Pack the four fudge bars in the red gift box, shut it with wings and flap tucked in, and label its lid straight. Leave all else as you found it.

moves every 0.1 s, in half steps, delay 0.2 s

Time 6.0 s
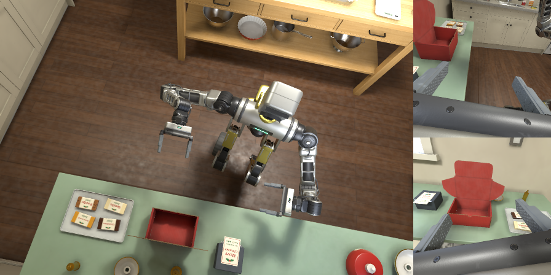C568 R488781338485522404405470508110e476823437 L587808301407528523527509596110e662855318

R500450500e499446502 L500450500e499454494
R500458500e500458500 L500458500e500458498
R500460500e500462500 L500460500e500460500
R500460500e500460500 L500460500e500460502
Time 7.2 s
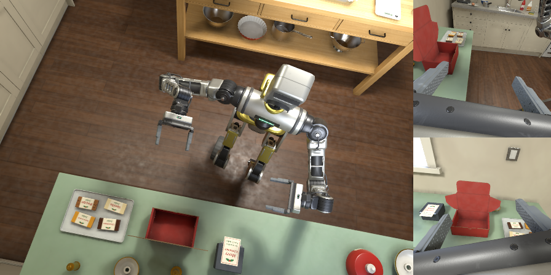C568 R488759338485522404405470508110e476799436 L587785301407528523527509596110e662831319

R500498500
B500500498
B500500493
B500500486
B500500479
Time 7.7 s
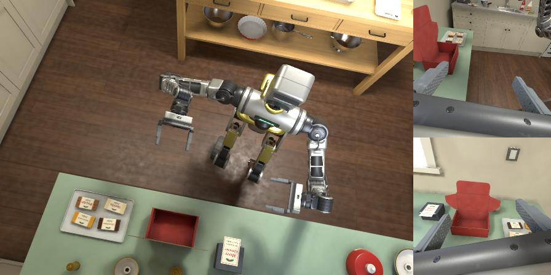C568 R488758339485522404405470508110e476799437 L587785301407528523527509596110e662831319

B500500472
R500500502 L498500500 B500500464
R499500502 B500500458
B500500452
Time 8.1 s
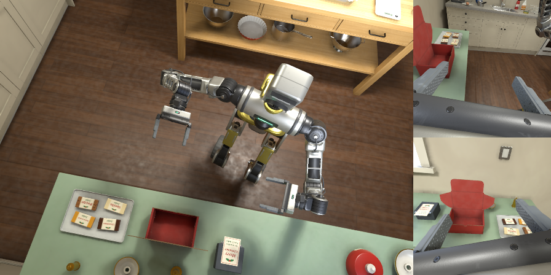C568 R484758346479522405406470514110e478799444 L581785302409528529533509594110e656831315

B500500446
B500500440
B500500436
R500500502 B500500432
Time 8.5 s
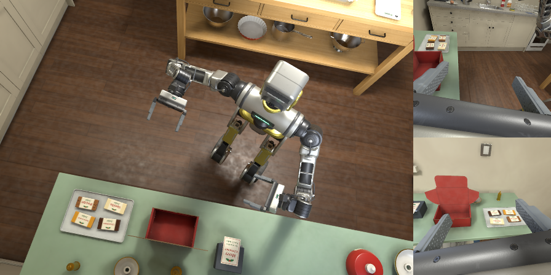C568 R476758364465522409409470528110e485799462 L566785307414528542546509588110e642831308

B500500428
B500500424
L498500500 B500500422
B500500420
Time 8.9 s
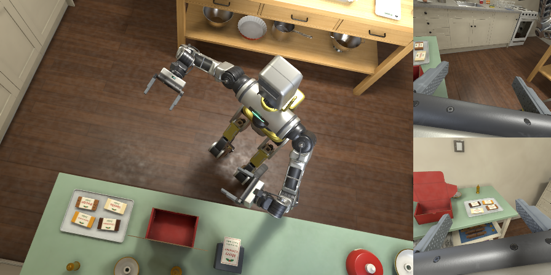C568 R470758392447522418416470546110e500800485 L545785317425528559564509577110e621831302

B500500419
B500500418
B500500418
B500500419
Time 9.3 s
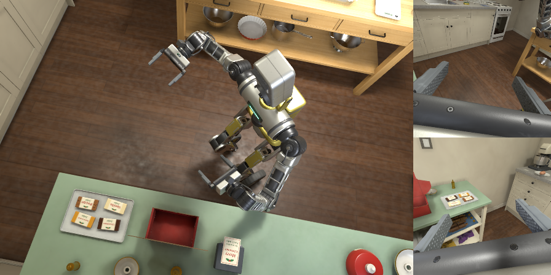C568 R470758425429522434430470565110e522800508 L525785334442528576581509559110e594831301

B500500421
B500500423
B500500425
B500500428
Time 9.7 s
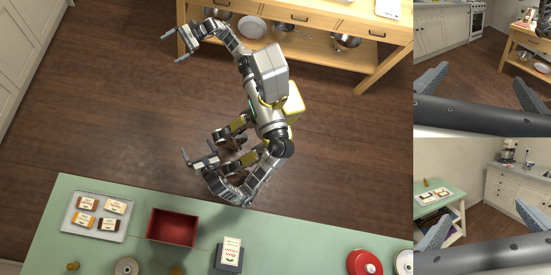C568 R481758461413522456451470582110e557800528 L508785358465528589594509534110e562831308

B500500433
B500500437
B500500442
B500500448
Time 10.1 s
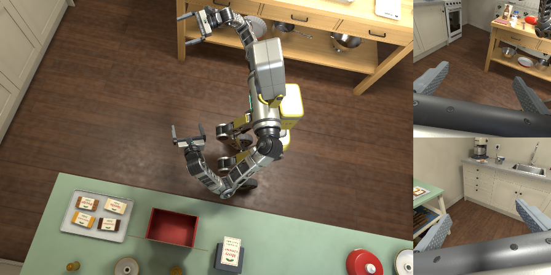C568 R493758483406522474468470590110e578800533 L500785377483528594598509515110e547831316

L501500498 B500500454
R498500499 B500500460
B500500466
B500500473
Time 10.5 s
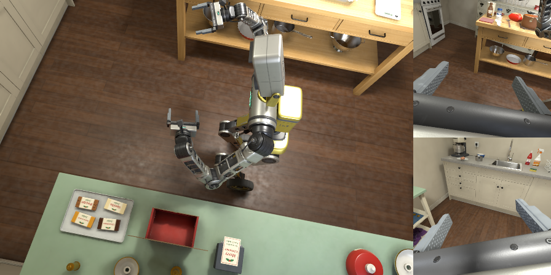C568 R508758500403522490483470594110e599800536 L497785394499528596600509499110e532831326

B500500480
B500500488
R500500498 L500500498 B500500495
B506500500
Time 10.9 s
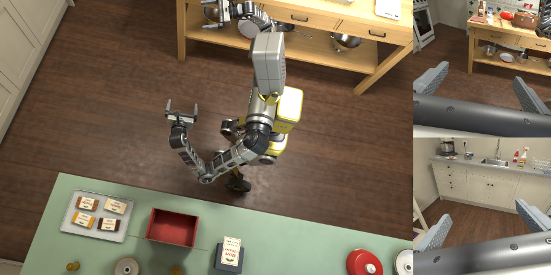C568 R516758508402522499492470595110e611799536 L496785404508528596599509490110e525831333

B518500502
B531500503
B543500504
B552500505
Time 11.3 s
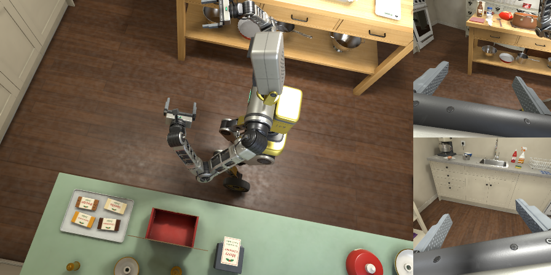C568 R514758509402522499492470595110e608799536 L493785405507528596599509490110e522831334

B558500506
B561501506
R498500500 B560501506
B557500506
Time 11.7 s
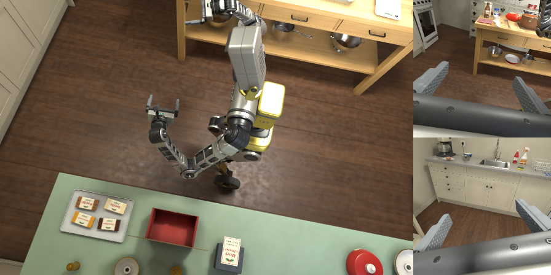C568 R487758514403522497491470595110e577799543 L468785409506528596599509491110e496831339

B551500506
B542500504
B531500503
B518500502
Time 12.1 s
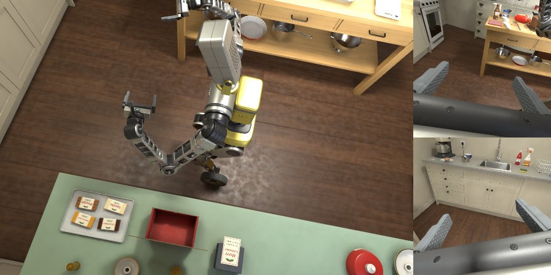C568 R461759517403522495489470595110e553799548 L444785412504528596599509493110e474831343

hold
B501500504
B501500511
B504500518
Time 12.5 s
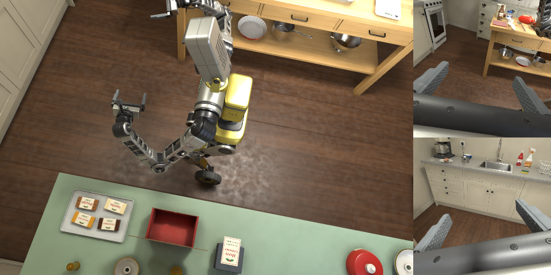C568 R454758518403522495488470595110e547799549 L438785413504528596599509493110e470831343

B506500523
R500500498 L500500498 B508500529
B510501536
B511501542
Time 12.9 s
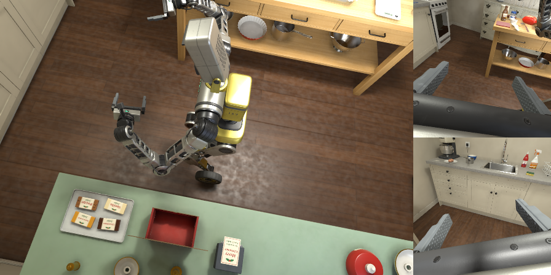C568 R446758513403522489483470594110e536799550 L437785407498528596600509500110e474831339

R498500499 B512500547
B513500552
L500500500 B514501557
B515501562
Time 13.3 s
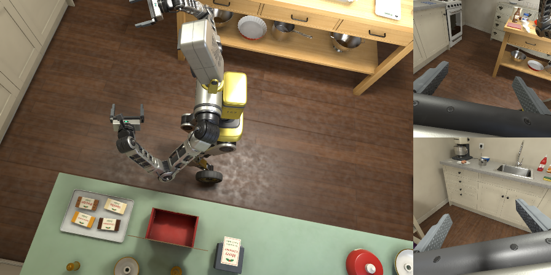C568 R432758501405522478472470591110e519798549 L435785395487528595599509511110e479831332

B516501566
R500500500 B517501570
B518501573
B519501576
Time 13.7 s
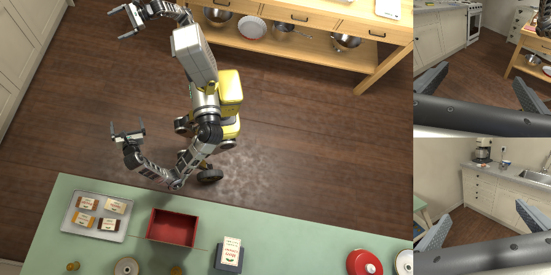C568 R409758476412522458453470583110e480798540 L435785373467528590594509532110e493831320

B519502578
B519502580
B520502582
L502500500 B520501583
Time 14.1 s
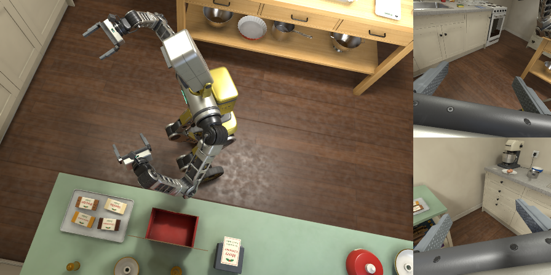C568 R393758448423522441437470572110e453798527 L440785352449528581586509551110e506831313

R500500498 B520501583
B520501582
B520502582
B520502581
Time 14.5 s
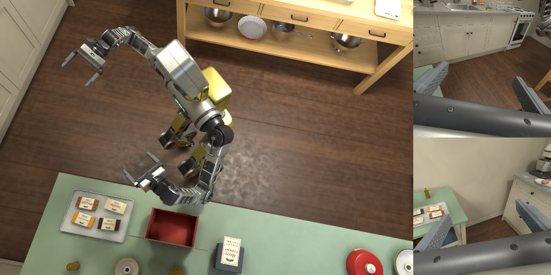C568 R382758404443522421419470550110e413798493 L454785326428528563567509573110e530831307

B520502579
B519501577
B518501575
R500500502 B517501572
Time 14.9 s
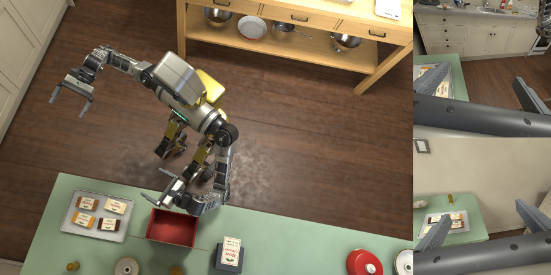C568 R382758365464522409409470529110e390798460 L471785307414528543547509588110e550831308

B517501568
B516501564
L498500500 B515501559
B513501555
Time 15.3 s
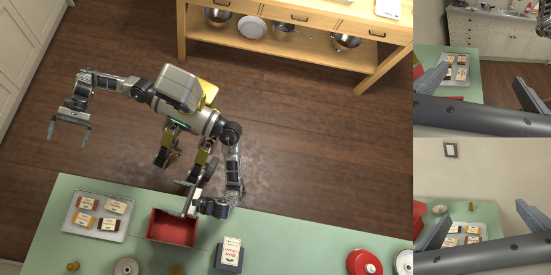C568 R390758332485522404405470508110e378798426 L490785294407528524527509596110e566831312

B512500550
B511500544
R499500502 B509500539
B508501533
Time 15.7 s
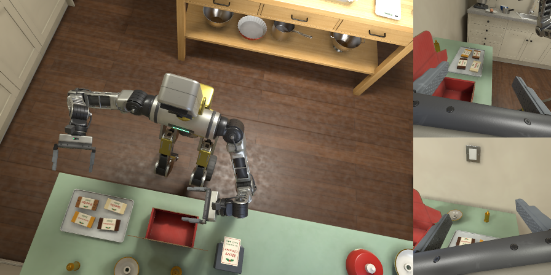C568 R400758310499522403405470494110e374798406 L504785288404528510513509599110e575831316

B507500527
B505500520
R498500500 L498500500 B503500514
R499498502 L498498500 B502500508
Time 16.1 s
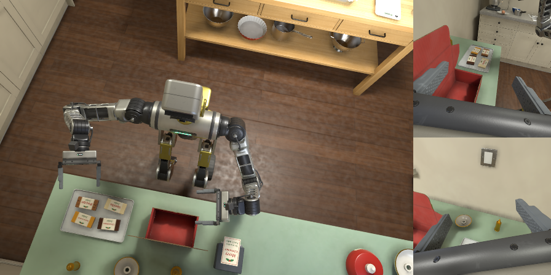C568 R409758295510522403406470483110e373799387 L515785285404528499501509600110e583831321

hold
hold
hold
hold
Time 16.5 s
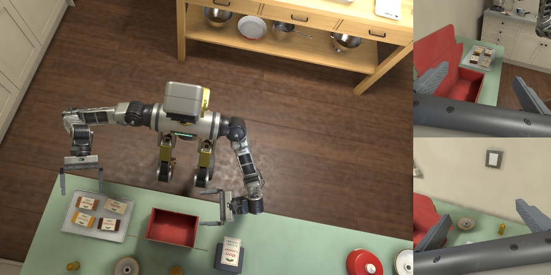C568 R411758293512522403406470482110e373799384 L517785285404528497499509600110e584831322

hold
R497510497504496501500 L511504493501502494500
R494524493507490503500 L524510482501504487496
R489542488514484505500 L544520469503506477500
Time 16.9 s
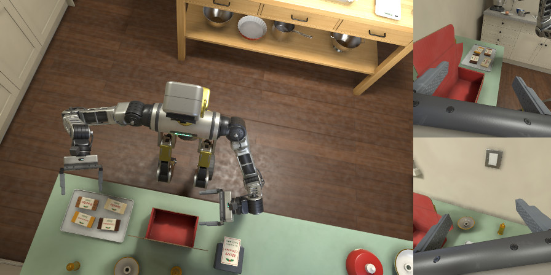C568 R410759293513523404407470480110e373799384 L517785284405530497500509600110e584830321

R482556486520478508500 L560528457503510469479e554438483
R482562484523474509500 L570530450502512465500e571418487
R482564484523474511500 L576530447502510465472e566412491
R480566484523474511500 L578530447502510465500e549412488
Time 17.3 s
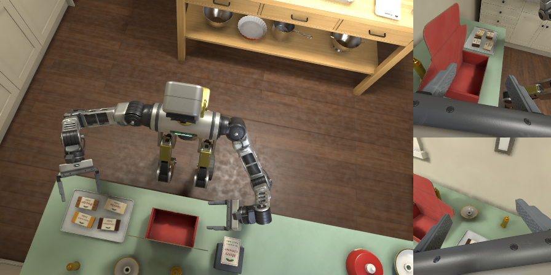C568 R407770290526537411413469462110e374803384 L530791275413550505509506599085e595817318

R478566485523472509496 L576530447502510467483e532416486
R478566485525472509500 L560522459502506475500e516438488
R478566485523474511492 L541514472502502483500e506460492
R476568485523476511500 L520508487500502490500e503478497
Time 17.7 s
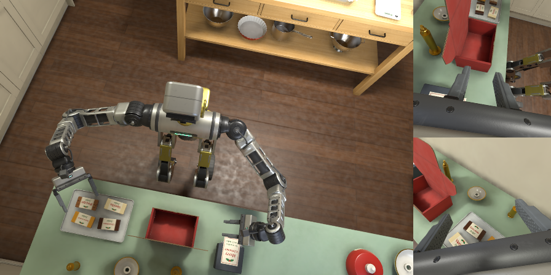C568 R403783287539552424424472442106e373801384 L544796265427567511516502599040e602803316

R474570486523474509496 L505502495499500496500
R474572484523474509500
R474576484523474511487
R474576484523474511500
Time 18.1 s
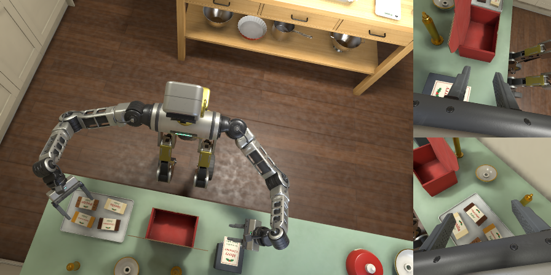C568 R397799284548567444439479423097e372797379 L548798263431571512517500598040e603797315

R473576482523474511491
R471578482523474511500
R472582484523474509495
R477590489518480508500
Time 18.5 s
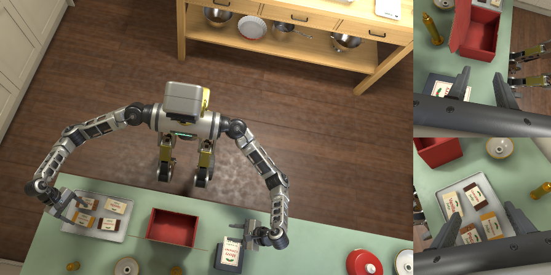C568 R391815280552579467458490410075e376801364 L548798263431571512517500599040e602797315

R484594492512488505500
R491574496505494503500
R496548499502498501500
R500524498
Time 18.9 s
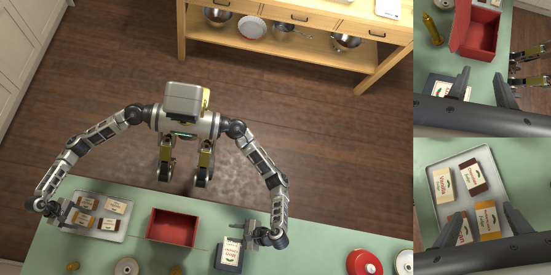C568 R387835277552584484471500404070e382803353 L548798263431571512517500599040e602797315

hold
hold
hold
hold
R504512499
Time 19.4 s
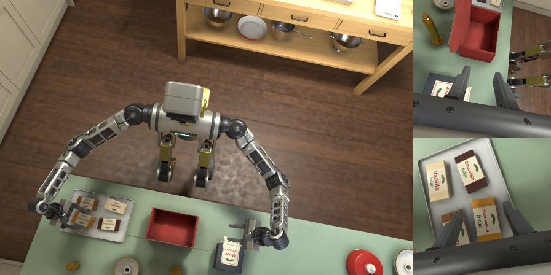C568 R387839277551585485471500404070e382805352 L548798263431571512517500599040e602797315

R512526497500502500497
R518544496
R518554496
R512550497
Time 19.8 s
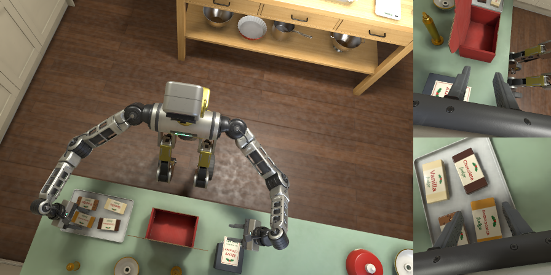C568 R389845277551585485470500404067e383808353 L548798263431571512517500599040e602797315

R504534499
R500516500
R500506500
hold
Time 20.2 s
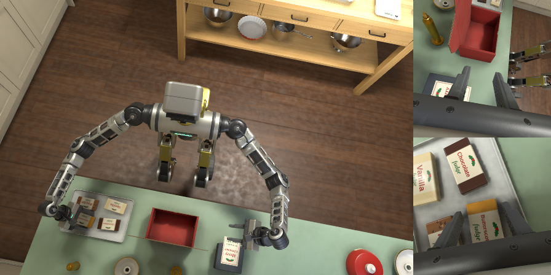C568 R390853276551585484471500404067e384811353 L548798263431571512517500599040e602797315

R500500500500502500497
hold
hold
hold
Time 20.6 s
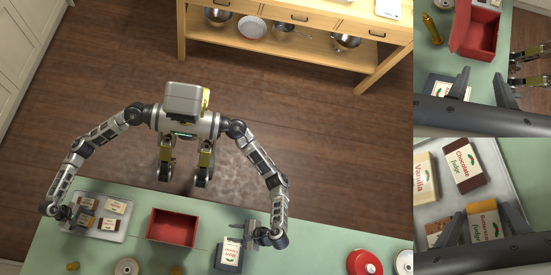C568 R390853276551585484470500405067e384811354 L548798263431571512517500599040e602797315

hold
hold
R500500500500500500497
hold
R500500500500500500497
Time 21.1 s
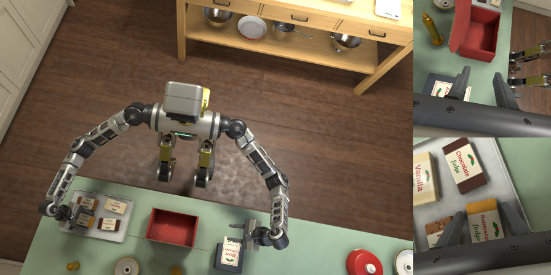C568 R390853276551585484470500405061e384811354 L548798263431571512517500599040e602797315

hold
R500500500500500500497
hold
R500500500500500500497
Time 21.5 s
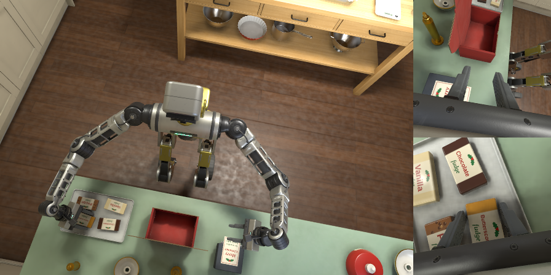C568 R390853276551585484470500405058e384811354 L548798263431571512517500599040e602797315

hold
R500500500500500500497
hold
R500500500500500500497
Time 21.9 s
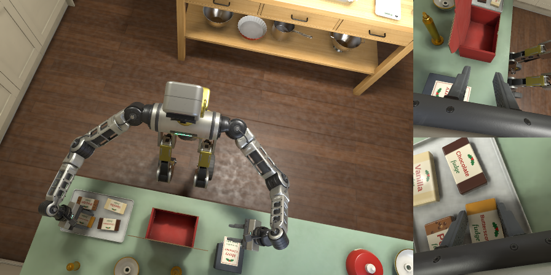C568 R390853276551585484470500405051e384811354 L548798263431571512517500599040e602797315

hold
R500500500500500500497
hold
R500500500500500500497
R500496500
R500482500500500500497
R502464500
R510436500500504500500
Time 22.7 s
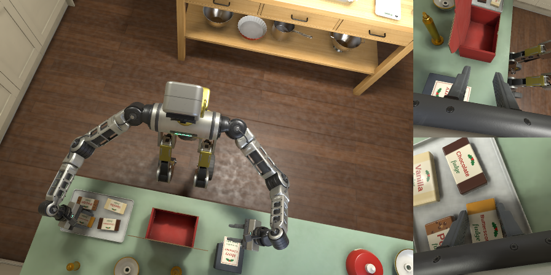C568 R390852276551585484470500405049e384810354 L548798263431571512517500599040e602797315

R522418499500510500500
R549428499500520502497
R573452497500530500500e491508525
R584470499500534500500e495516524
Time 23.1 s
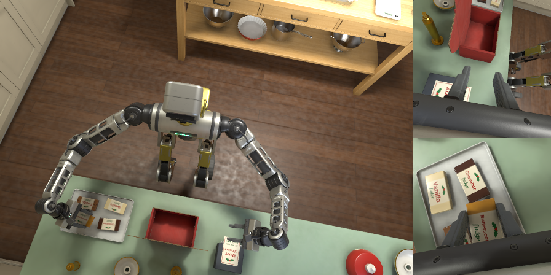C568 R396837276549585480462500408049e381807356 L548798263431571512517500599040e602797315

R586482498500536500500
R588486498500538498500
R586486498501538498500
R586486498502536500500
